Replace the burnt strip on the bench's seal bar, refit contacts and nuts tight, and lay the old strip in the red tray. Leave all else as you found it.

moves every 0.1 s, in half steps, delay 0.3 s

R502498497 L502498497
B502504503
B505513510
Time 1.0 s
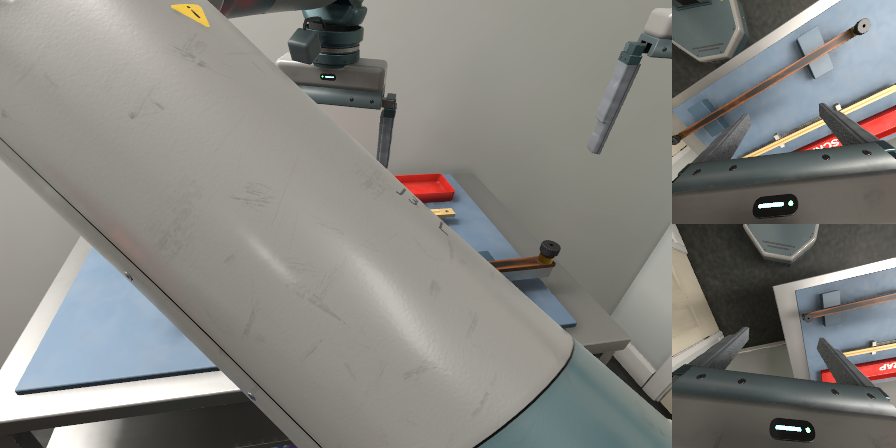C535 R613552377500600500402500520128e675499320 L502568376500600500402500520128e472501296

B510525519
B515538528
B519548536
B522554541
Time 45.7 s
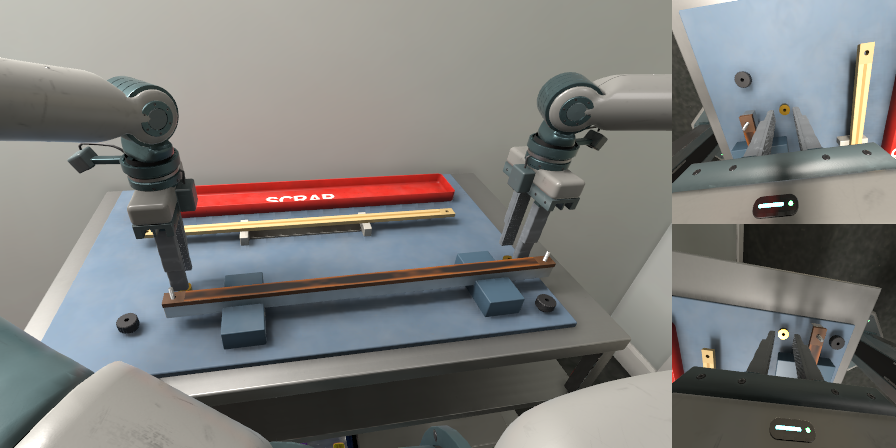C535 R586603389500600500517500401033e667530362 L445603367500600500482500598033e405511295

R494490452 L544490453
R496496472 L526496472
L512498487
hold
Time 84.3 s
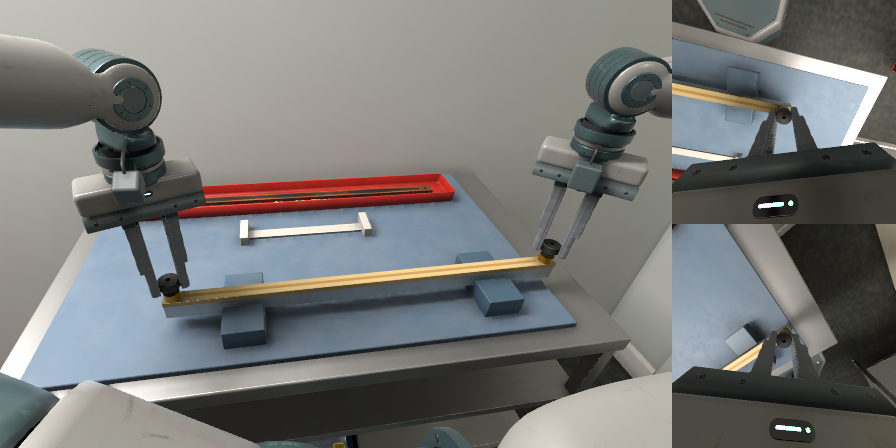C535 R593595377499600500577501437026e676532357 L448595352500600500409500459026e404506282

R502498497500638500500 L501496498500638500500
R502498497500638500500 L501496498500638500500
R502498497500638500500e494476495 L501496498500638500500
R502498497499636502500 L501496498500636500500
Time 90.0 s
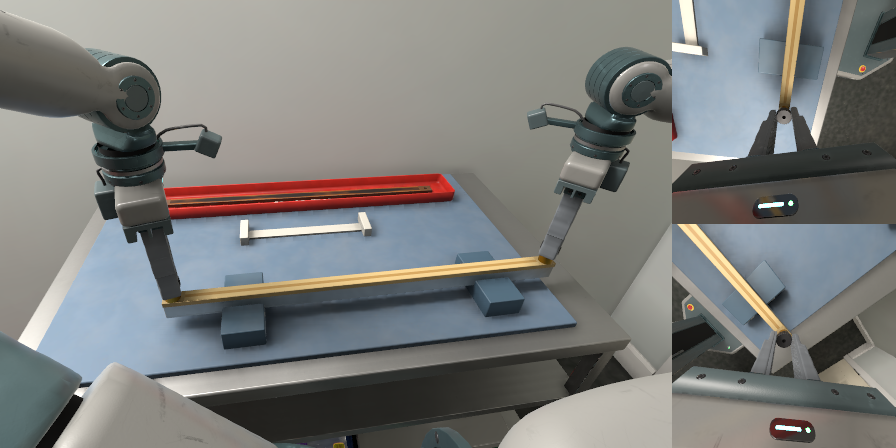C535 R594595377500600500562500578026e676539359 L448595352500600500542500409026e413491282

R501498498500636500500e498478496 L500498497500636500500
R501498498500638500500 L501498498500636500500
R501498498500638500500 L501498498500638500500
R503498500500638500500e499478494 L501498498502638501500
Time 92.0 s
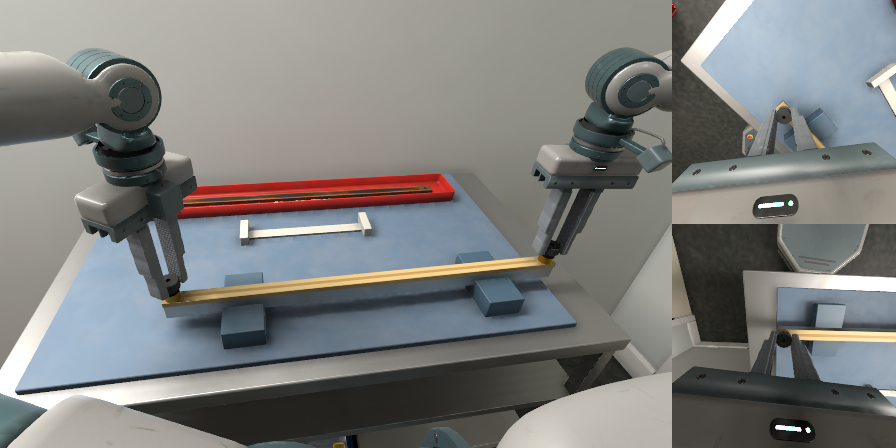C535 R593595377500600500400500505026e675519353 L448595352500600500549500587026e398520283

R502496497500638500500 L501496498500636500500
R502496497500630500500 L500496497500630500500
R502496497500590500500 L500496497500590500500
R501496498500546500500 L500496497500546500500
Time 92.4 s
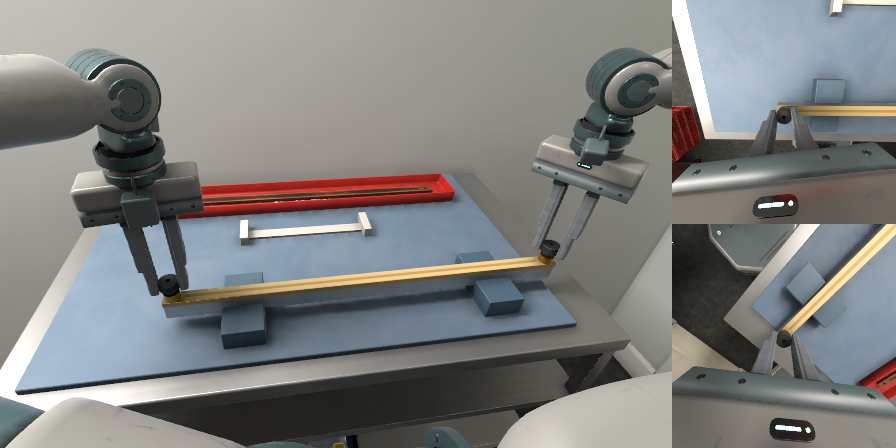C535 R593595377500600500437500577026e674514351 L448595352500600500598500522026e397523283

hold
R501496498500504500500 L500496497500504500500
hold
hold
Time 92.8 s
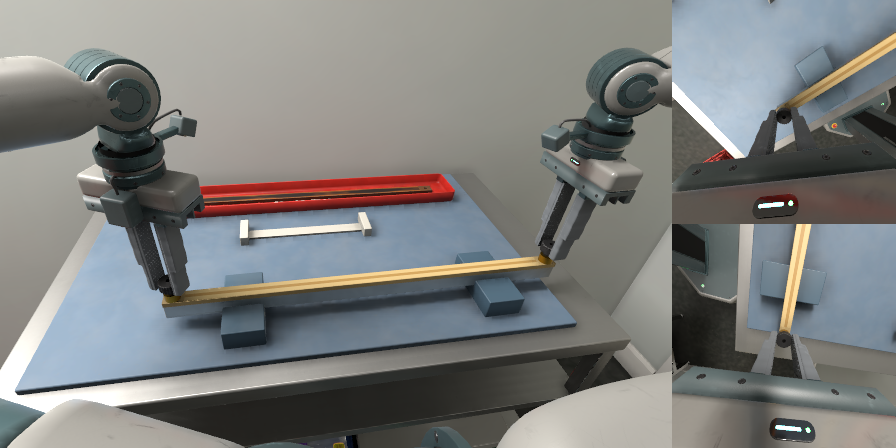C535 R593595377500600500482500598026e673510350 L448595352500600500596500472026e396525284

R501496498500498500510 L500496497500496500510
R501496498500488500508e496498502 L500496497500488500509
R502496497500450500500 L502498497500450500500
R502500497500408500500 L504500498500408500500e504492505
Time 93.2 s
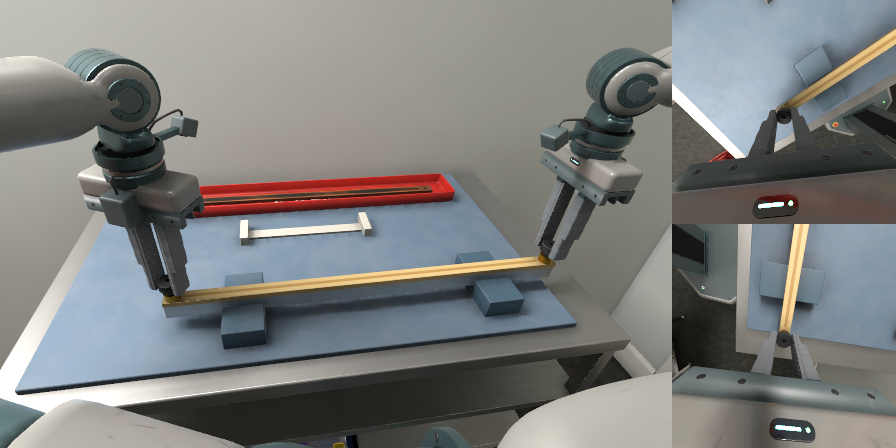C535 R593595377500600500483500598026e673510350 L448595352500600500596500471027e396525284

R502500497500378500500 L503498500500376500500
R501500498500366500500e506532512 L503496500500366500500
R501500498500364500500 L501496498500364500500
R501500498500364500500 L501498496500362500500
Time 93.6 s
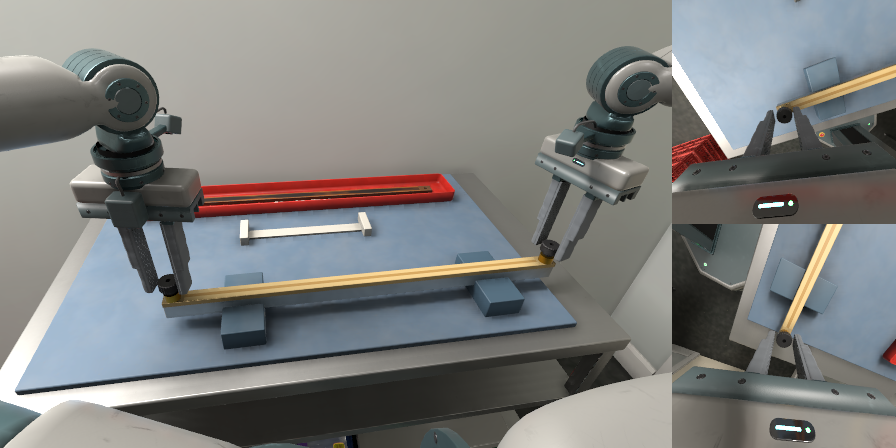C535 R593595377500600500450500586034e673511351 L447595351500600500600500506035e396524283

R501498498500362500500e504528511 L502498497500362500500e506484502
R501498498500362500500 L501498498500362500500
R501498498500362500500 L501498498500364500500
R501500498500364500500e503528510 L501498498500364500500e508480503
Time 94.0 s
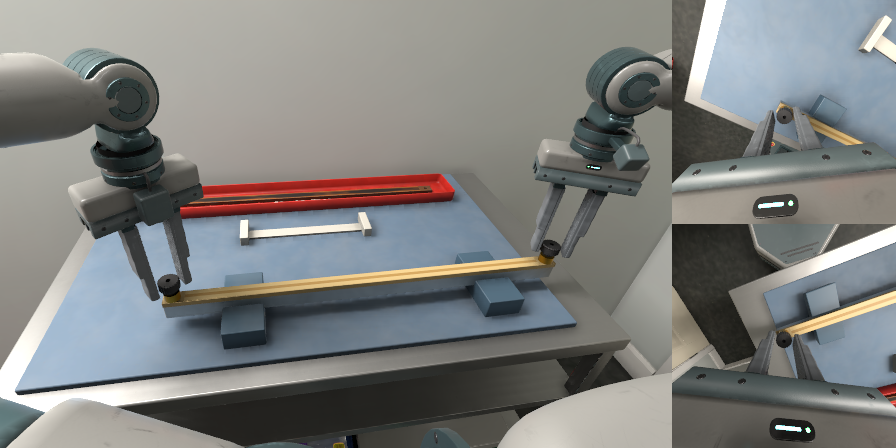C535 R593595377500600500402500522034e674517352 L447595351500600500563500578035e397522283

R502498497500364500500 L502498497500362500500
R502498497500362500500 L501496498499362502500
R502498497500362500500e501524508 L501496498500362500500e510476503
R503500500500362500500 L501498498500364500500
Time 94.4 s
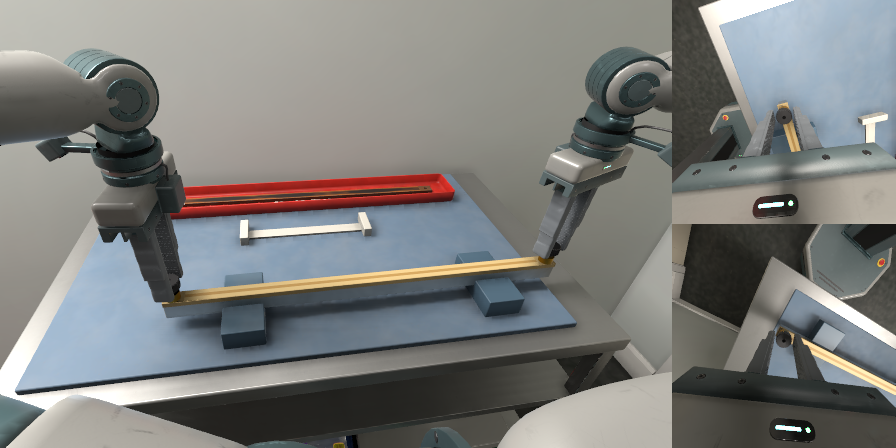C535 R593595377500600500419500442034e675522354 L447595352500600500485500599035e398519282

R503500500500364500500 L502498497500364500500
R501500498502364501500e500524507 L502498497500362500500e512474504
R501498498502362501500 L501498498500362500500
R501498498502362501500 L501498498500362500500
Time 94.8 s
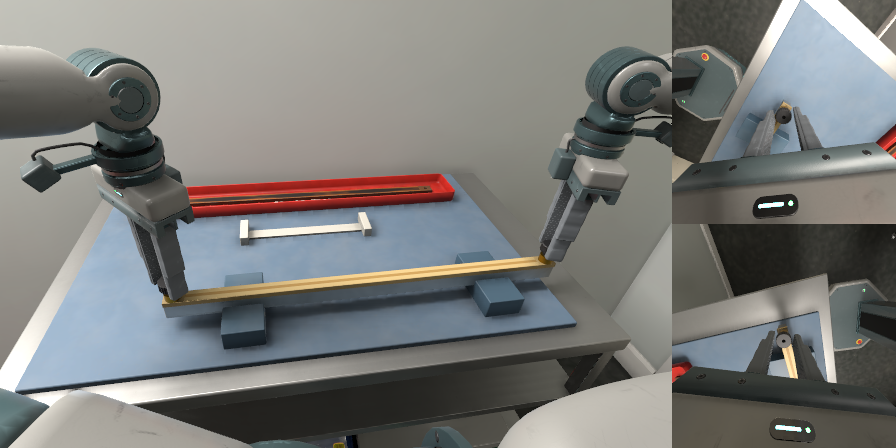C535 R593595377500600500479500402034e676526355 L447595352500600500422500563035e399515282

R501498498500362500500e497522508 L501496498500364500500
R501500498500364500500 L501496498500364500500
R501498498500364500500 L501498498500362500500
R501498498500362500500e498522506 L501498498500362500500e520462503
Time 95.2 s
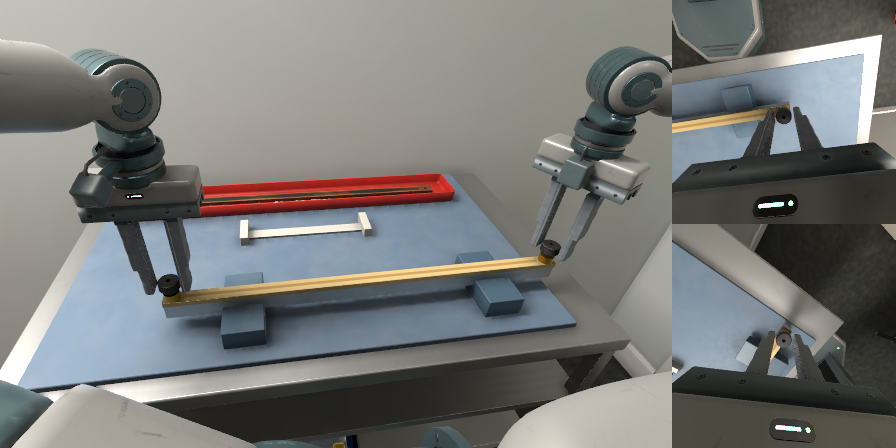C535 R593595377500600500566500425034e676531356 L447595351500600500403500474035e402510282

R501498498500362500500 L501498498500362500500
R501500498502362501500 L502498497500364500500
R501500498502364501500e499518504 L501498498502364501500
R502498497500370500500 L501496498502370501500
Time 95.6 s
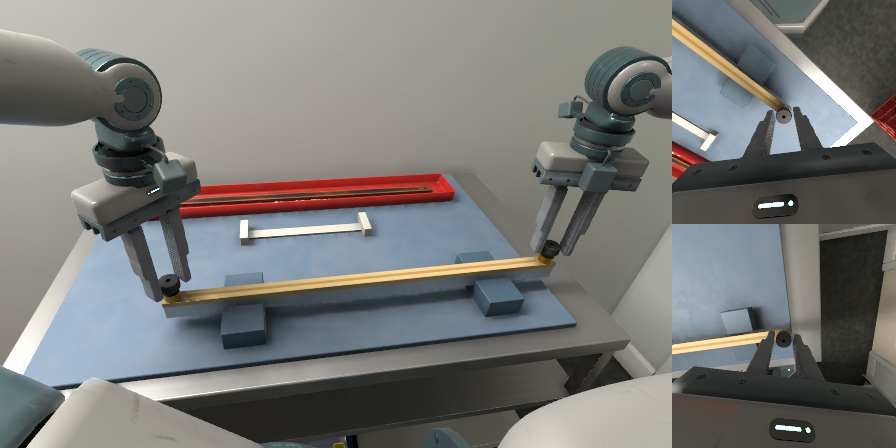C535 R594595377500600500600500499034e676535358 L447595352500600500454500411035e405503282

R502498497500410500500 L501496498502408501500
R501498498500454500466 L501498498501454498465
hold
R501498498500508500500 L501498498500508500500
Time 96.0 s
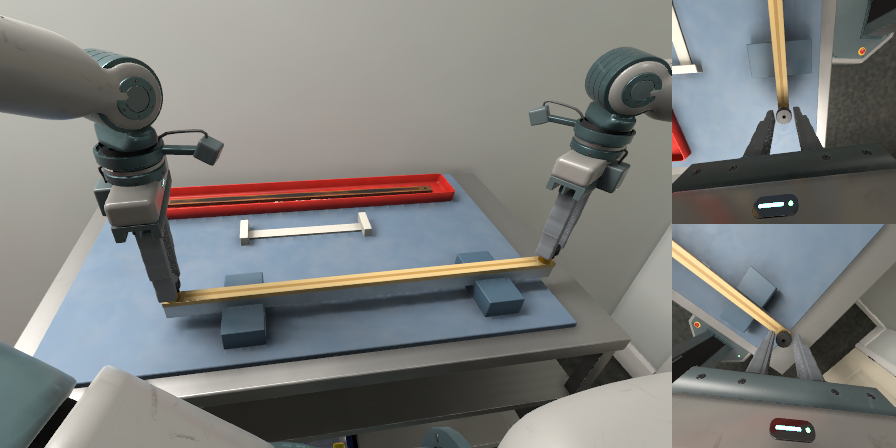C535 R594595377500600500570500571034e676538358 L447595352499600500532500405035e411494282

R501498498500550500500 L501498498500550500500
R501498498500592500500 L501498498500594500500
R501498498500622500500e501482496 L501498498500624500500
R501498498500634500500 L501498498500634500500
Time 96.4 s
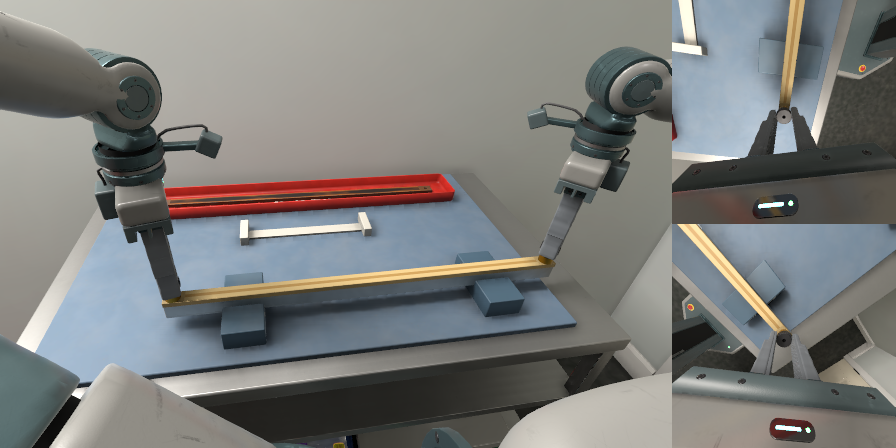C535 R594595377500600500564500577026e676539359 L448595352500600500540500408026e412492282

R501498498500638500500 L501498498500636500500
R501498498500638500500e498478496 L501498498500636500500
R503498500500638500500 L501498498500636500500
R503498500500638500500 L501498498500636500500e478544506
